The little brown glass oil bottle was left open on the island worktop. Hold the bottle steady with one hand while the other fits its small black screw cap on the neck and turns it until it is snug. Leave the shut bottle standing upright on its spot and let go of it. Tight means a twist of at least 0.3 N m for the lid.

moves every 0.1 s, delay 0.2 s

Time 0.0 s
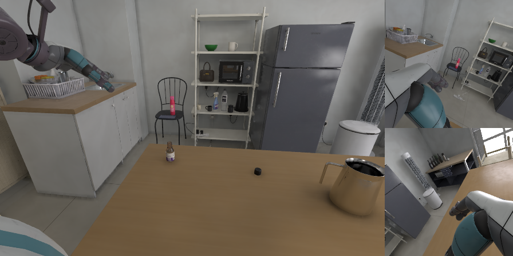C523 R608521328484555582599511513119t521486652i530630654m506630655e636550194 L432528393563566540550505413119t521513652i530370654m506370654e340569297

hold
R500497500 L500498500e502503504
R499491499e499492499 L499492499e507507512
R499483499e498484498 L499484499e510506518
R499477500e497477498 L499477500500500500500e512500522
R499472500e497473499 L500472500e513495524
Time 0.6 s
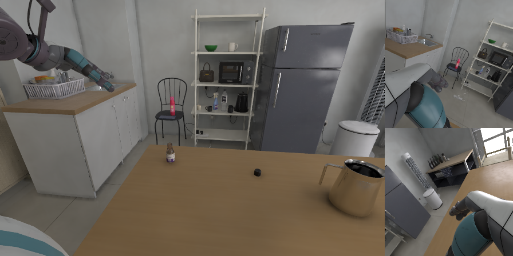C523 R608521328484555582599511513119t521486652i530630654m506630655e636551194 L433528393563566540550505414119t521513652i530370654m506370654e342573300

R500471500e497473499 L500472500e513492523
R500474500e497475498 L500475500e512491519
R500476500e497476498 L500476500e510489516
R500479500e497478497 L500478500e509489513
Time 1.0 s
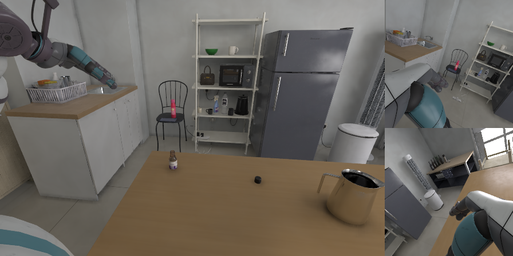C523 R610519330483555582599511513119t521486652i530630654m506630655e636549195 L435527395564566540550504413119t521513652i530370654m506370654e351581313

R501478500e497477497 L501477500e510488514
R501478500e497477497 L501477500e511489514
R501478500e497477497 L500477500e513490516
R500482501e498480497 L500481501e514493515
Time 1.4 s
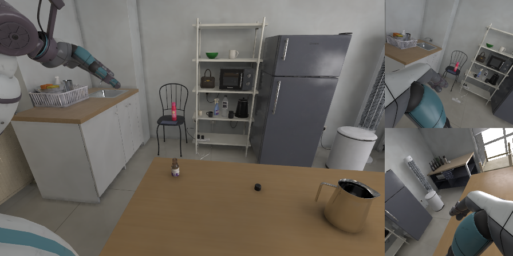C523 R612519331483555582599511513119t521486652i530630654m506630655e637549196 L437527396564566540550504413119t521513652i530370654m506370654e357586320

R500489501e498485496 L501487501e515497513
R501498501 L501495501500500501500e514503511
Le509505507
hold
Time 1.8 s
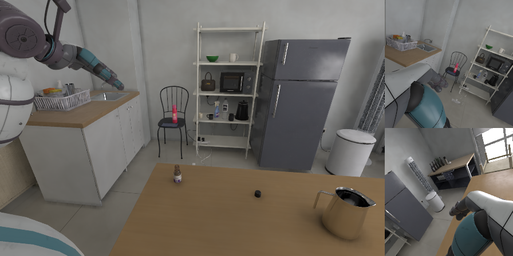C523 R614522333484555582599511513119t521486652i530630654m506630655e638550196 L438529398563566540550505413119t521513652i530370654m506370654e364593327

hold
hold
R491505504501498500500t500501501i500499501m500498500 L510491507507501501500t500499500i500501500m500502500
R483514510501496500500t500505501i500495501m500495500 L523483515515503502500t500495501i500505501m500505500
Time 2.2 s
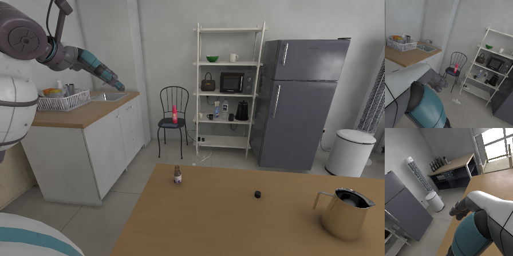C523 R614522333483555582599511513119t521486652i530630654m506630655e638550196 L438529398563566540550505413119t521513652i530370654m506370654e365593328

R476523517501493500500t500508501i500492501m500492500 L536476522523505504500t500492501i500508501m500508500
R472526521502492500500t500510501i500491500m500490500 L544474526528507504500t500490501i500509501m500510500
R468527521502492501500t500511501i500495499m500489500 L549474524530509505500t500490500i500510500m500511500e502497504
R467528520502491501500i500497498m500489500 L552476520530511506500t500490500i500510500m500511500e501496504
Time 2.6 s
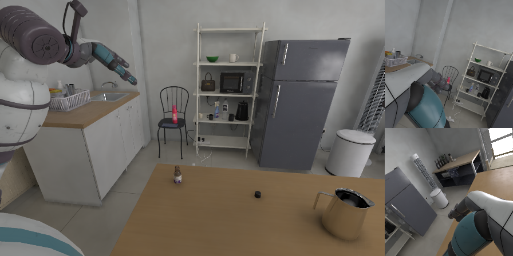C523 R605530339477554581597510521106t521493653i530619657m506622654e637556200 L451520407563557553543532415106t522505653i530379655m506378654e366592331

R467527520502491500500i500496499m500489500 L554480515529513507500t500490500i500510500m500511500e502495505
R468528521502491500500t500502498i500493499m500490500 L557485512528515508500t500489500i500510500m500511500
R468528522502491501500t500505499i500491500m500490500 L559492509527516509500t500489500i500510500m500511500
R468528521502491501500t500509500i500490500m500489500 L560497506526517510500t500489500i500510500m500510500
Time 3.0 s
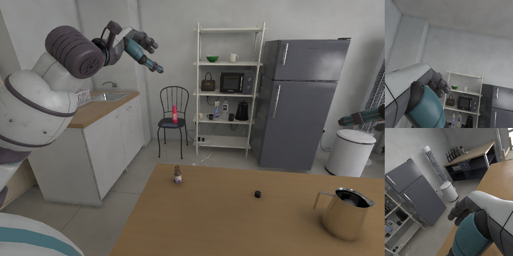C523 R590541347466552579594510533087t521502654i530612655m506608654e634564207 L474510414567542561522567430079t522492653i530393655m506393654e367588334

R468528521502492500500t500510500i500490500m500495500 L560503501524518511500t500490500i500510500m500510500
R468527520503492500500t500511500i500495500m500495500 L560509498523519511500t500491500i500505500m500505500e503480511
R468527520503491501500t500510500i500496500 L560516495522519512500t500498500i500505500m500505500e502474512
R469527520502491501500t500501500m500498500 L557520493520519512500t500498500i500504500m500503500
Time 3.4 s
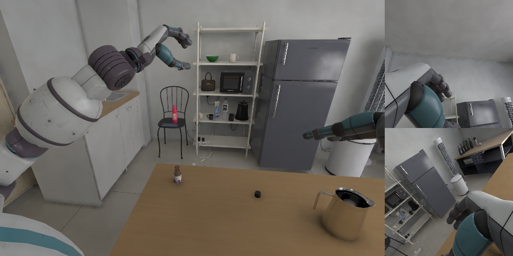C523 R576553356457550575589509545065t521514653i530600655m506599655e631573214 L499510416576534556494589455054t522479653i530404655m506405654e369581339

R475522516501493501500t501510499i500489499m500495499 L545520493516516510500i500503500m500501500
R481515512501495500500t500501500i500498500m500499500 L531516494511513507500t500490499i500507499m500503499
R486511508502497500500t500504500i500498500m500499500 L524514494508511506500t500498500i500501500m500501500
R486511508502497500500t500498500i500503500m500502500 L523513494508510506500i500499500
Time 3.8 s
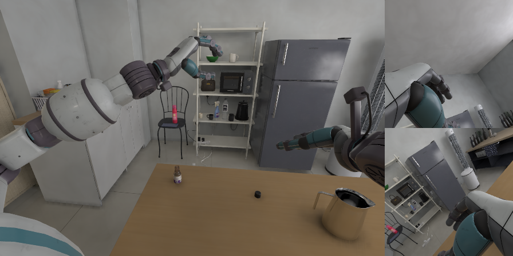C523 R566562362449548571584509554052t522521653i530593654m506594654e628579218 L517518413581533548474594478049t522477653i530408655m506407654e370573343

R488511508501497501500t500499500 L522514496507508506500
R490510508500497501500 L518513497505507506500
R492508506500497500500 L514512498504506505500
R491506504 L513511495504506504500
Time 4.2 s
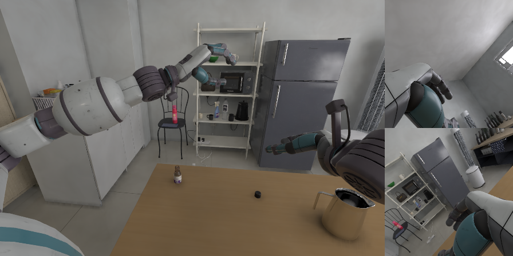C523 R560567366445547570581509558055t522520653i530596654m506596654e625583222 L527524411584536540463593493047t522475653i530408655m506408654e372561347

R492506504501498500500 L513510495504506504500
R492507505501498500500 L512510497504505504500
R492507506501498500500 L513512497504506504500
R492507506501498500500 L513512496504506504500
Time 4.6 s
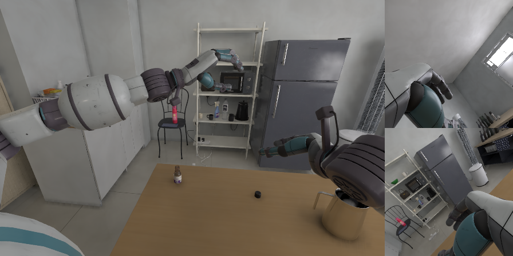C523 R557570368443546568579508561055t522520653i530596654m506596654e624585224 L532528409585539536458591502047t522476653i530408655m506408654e374554349

R490509507500497500500 L515515496505507505500
R483514510501496501500 L521523493508511509500e516495514
R477519514501494501500 L528532490510515512500e524497519
R474524518501493500500 L531541490511517514500
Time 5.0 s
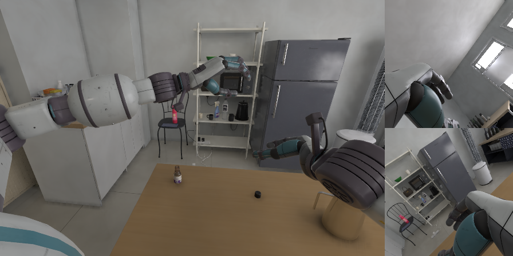C523 R551573371440545566576507564055t522520653i530596654m506596654e621588227 L539534407585543530451586515047t522476653i530408655m506408654e379550353

R472525521502492500500 L532547489512519516500
R468528521502492501500e491511509 L529552488512521519500e539492524
R467527521503492501500e483513518 L526552488512522520500
R468527521502492500500e481515519 L523553487512524521500
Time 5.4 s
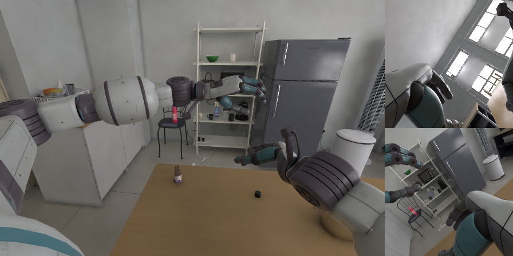C523 R539584379433544560569507573055t522520653i530596654m506596654e616593233 L551554401580557516442569542047t522476653i530408655m506408654e392549362

R467529521502491500500e480515520 L521557488511523522500
R469528522502492500500e481510519 L516552491510522521500
R468528521502492500500e481508520 L512551491509522521500
R467527521502492501500e480506521 L509548491508521522500
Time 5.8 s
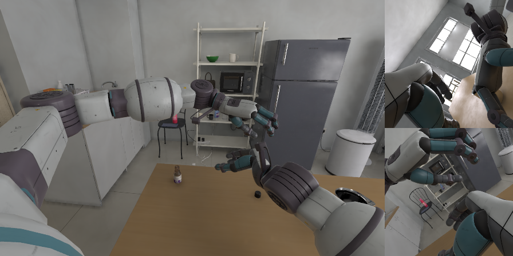C523 R525596388426542552559504581055t522520653i530596654m506596654e608598242 L559577396564577503444543571047t522476653i530408655m506408654e411545371

R467528521502492501500 L508548492508521523500
R468528522502492500500 L507545493508521523500
R468529522502492500500 L505544494507520524500
R470526520502492501500 L502539495506518523500
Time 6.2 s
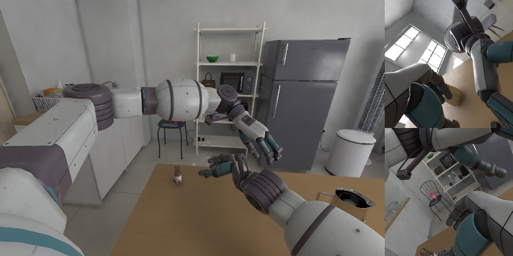C523 R513606395420541545550503587055t522520653i530596654m506596654e602599249 L561596393541591497458521588047t522476653i530408655m506408654e428542376

R473523518502493501500 L501534497505516521500
R479518515502495500500 L501527498504513517500
R483514511501496500500e490498509 L501520498503510514500e536501499
R490509507e493491511 L501512498502506509500
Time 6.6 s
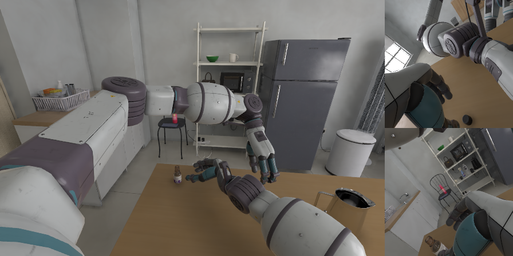C523 R500616403415539536540501592055t522520653i530596654m506596654e593596258 L560612392511599498478504597047t522476653i530408655m506408654e451538378

Re498492506
R499498501500500499500
hold
Rt500501500 Li500501500
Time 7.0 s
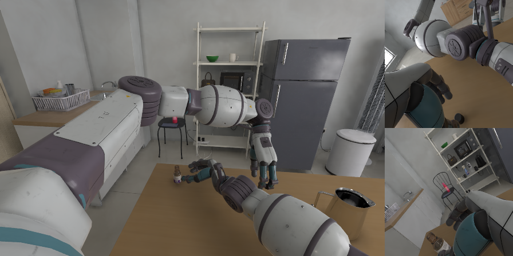C523 R496619405414539534537500593055t522520653i530596654m506596654e590593263 L559616391500600500485500599047t522476653i530408655m506408654e461538378

R496504502t500504500i500497500m500497500 L501507500t500496500i500504500m500504500
R489510506i500495500m500496500 L502517500500501500500i500503500m500501500
R482514509t500501500i500500501m500501500 L502524501t501486498i500509498m500504499
R481515510t500508499i500496500m500499500 L502526501t500499500i500502500m500502500
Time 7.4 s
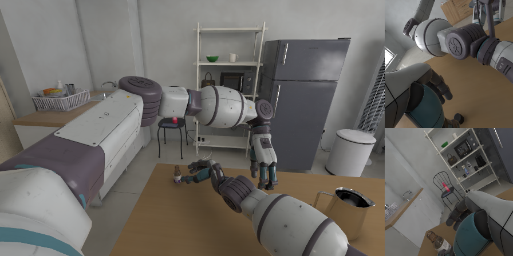C523 R494621406414539534537500593050t522523653i530593654m506593654e588594265 L560619391500600500485500599042t522473653i530411655m506410654e462539378

R481512509t500501500i500498500 L501524501t500496499i500504499
R484509507t500504499i500496499 L501519500t499504501i500498501m500501501e501511500
R488505505t500498500i501500500m500498500 L501512500m500501500
R492503503i500501500 L499508500
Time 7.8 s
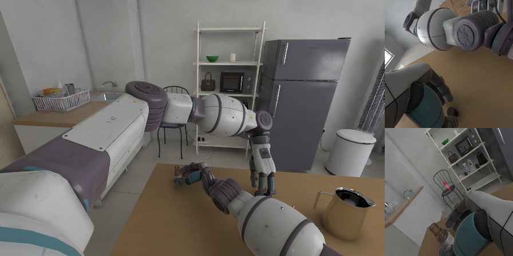C523 R487626410414539534537500593045t522527653i530591655m506593654e582597267 L560628391500600500486500599033t522468653i530416654m506412654e465542378

R495502501 L500504500i500499500
Lt500501500
R501501500
hold
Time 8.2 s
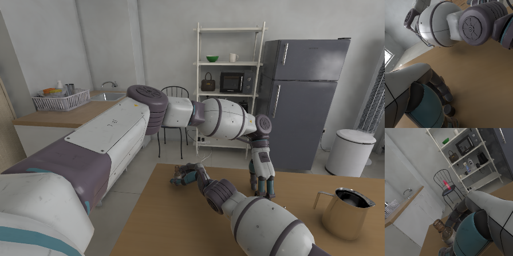C523 R484627411415539534537500593045t522526653i530591654m506591654e578599269 L560631392500600500486500599037t521470653i530414655m506413654e465545378

hold
R500500500
Rt500501500i500499500m500499500 Lt500497500i500502500m500502500
Rt500504500i500496500m500496500 Lt500494500i500506500m500505500
R500500501 L500500501t500491500i500509500m500508500
Rt500503500i500496500m500496500 Lt500490500i500510500m500510500
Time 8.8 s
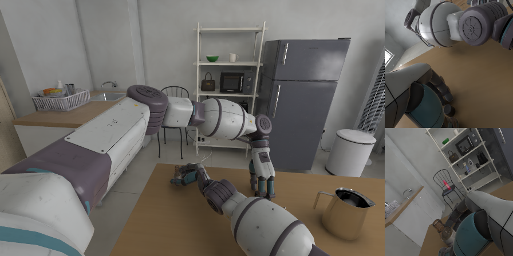C523 R484627411415539534537500593043t522527653i530590654m506590654e578599269 L561631391500600500486500599032t522468653i530416655m506415654e465545378

Rt500503500i500496500m500496500 Lt500496500i500505500m500505500
Ri500496500m500496500 Lt500496500i500504500m500505500
Rt499503500i500496500m500496500 Lt500494498i500504498m500501499
Rt499503500i500496500m500496500 Lt501486495i500509497m500503498
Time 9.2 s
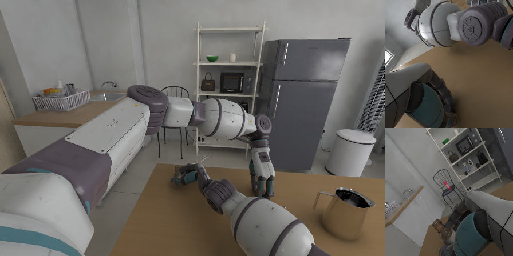C523 R484627411415539534537500593033t522531653i529584654m506585654e578599269 L561631392500600500486500599017t522461654i530424655m506423655e465545378

Rt500503500i500496500m500496500 Lt501485495i500509497m500503498
Rt500499500i500496500m500501500 Lt501488497i500507498
Ri500495500 L500498500500499500500t501488496i499509497m500505498
Rt501507499i500497499m500498499 L498488500500496500500
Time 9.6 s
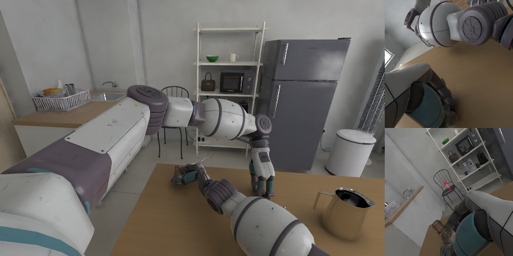C523 R484627411415539534537500593029t521532653i529580655m506582654e578599269 L561631392500600500486500599013t522458652i530425654m506423654e465545378

Rt502521495i500490497m500493498 L494475502500491500500
Rt503531491i500483494m500489497 L483462505501484499500
R500501500t502526492i500484494m500491497 L471457507500478499500e445485500
R499502500t502526492i499482494m500490497 L457457511500472500500t501486496i500510497m501506498e428489496
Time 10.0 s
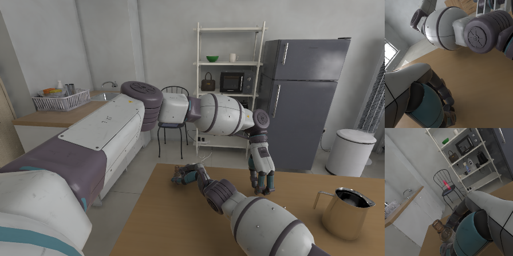C523 R484627411415539534537500593025t522535653i530579654m506581654e577599269 L559625392500600500477500597013t522458652i530425654m505424654e462542378

Rt502525492i499483494 L448462514499468500500t502484495i500512496e419495491
R500502500t502527491i499482494 L442468515499466499500t502482495i500513496m501507498
Rt503530490i500480493m501489496 L440475515499466499500t502481494
L439480516499467500500t502482494
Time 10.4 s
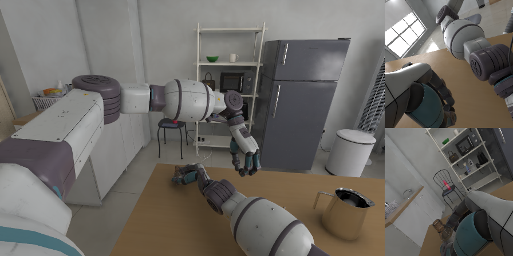C523 R484627411415539534537500593024t522535653i529579654m505581654e577599269 L541608397500600501439499579013t522458652i530426654m506424654e434537377

L439485516499467500500t502483495i499511496
L439489516499467500500t501485496i499510497m500506498
L439493515500467500500t501486496i499509497
L441497515500467500500t501487496m500505498e444536463
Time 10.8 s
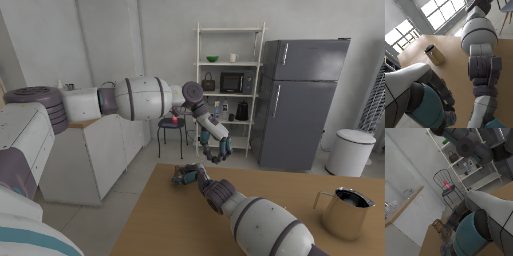C523 R484627411415539534537500593024t522536653i530579654m506581654e578599269 L512599404500600500407500536013t522458653i530426654m506424654e393546363

L446501514500468500500t501488497i499508498e453532463
L455506512500471500500t501490497i500507498m501504498e463526467
L466510510500475500500e473521473
R501502500 L478513506500480501500t501491498i500506498e482514481
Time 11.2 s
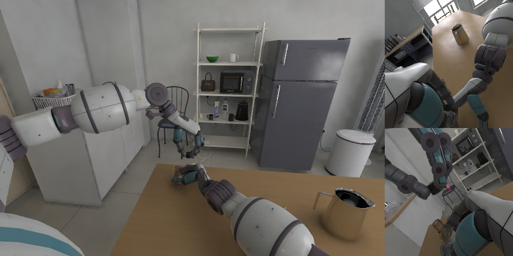C523 R485628411415539534537500593024t522536653i530579654m506581654e578599269 L490599409501600500400501490013t521459653i530426655m506424654e373560347

L489512504500486501500t501492498i499505498m500503499e490507489
L496508502500493500500e494502494
Le498500498
R500502500500500500500 Lt501491497
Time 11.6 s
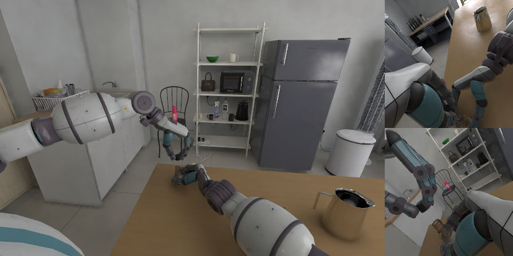C523 R485627411415539534537500593024t522536653i530579654m506581654e578599269 L483603411501600500405501469014t521459653i530426654m506424654e367563341

L501499500501500501500
L500501500
Lt501489497i500507498m500504498
Lt501487496i500509497m500505498
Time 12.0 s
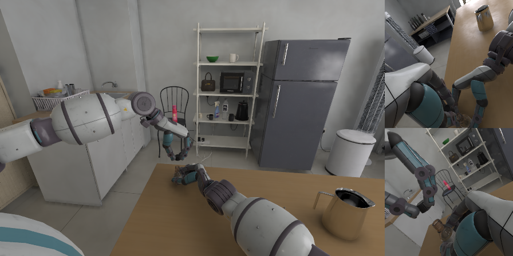C523 R484628411415539534537500593024t522536653i530579654m506581654e578599269 L483604411500600500405500469014t522459653i530426654m506424654e367563341

Lt501486496
hold
L500501501m501505498
hold
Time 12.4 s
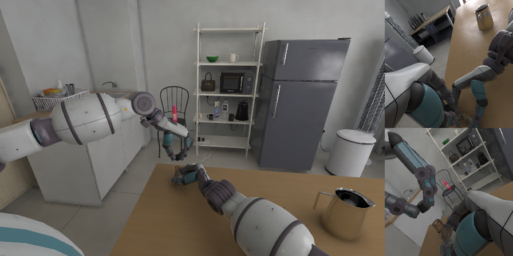C523 R484628411415539534537500593024t522536653i530579654m506581654e578599269 L483604411500600500405500469013t522459653i530426654m505424654e367563342

hold
L500501500
L499506497
L498512494
